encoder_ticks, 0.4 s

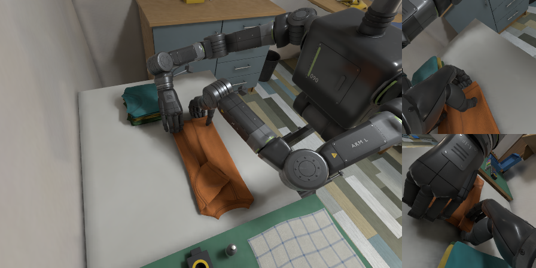R joints 67 36 -52 73 99 -78 -64, 558 -159 777, 0 10 -99, 1 99 10, 35, tips 15 22 124, 21 72 125, 4 72 125, -12 74 122, -28 75 110. L joints 75 3 -74 83 74 -68 -17, 441 -154 776, 0 7 -100, 1 100 7, 36, tips 15 -21 124, 21 -72 125, 4 -72 125, -13 -73 122, -28 -75 109. Torso joints 189. Base. Camera 714 350 1364, -30 -57 -77, -92 38 7
2814,2457,1452,2883,3172,1160,1319,35,15,22,124,21,72,125,4,72,125,-12,74,122,-28,75,110,2902,2081,1205,2989,2886,1269,1852,36,15,-21,124,21,-72,125,4,-72,125,-13,-73,122,-28,-75,109,189,0,0,2048

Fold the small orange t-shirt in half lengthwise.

2807,2454,1454,2880,3176,1165,1313,13,17,40,120,21,61,123,4,66,124,-12,67,122,-28,68,110,2902,2084,1203,2992,2883,1267,1852,13,16,-39,120,21,-62,123,4,-67,123,-13,-66,122,-28,-68,109,188,0,0,2048
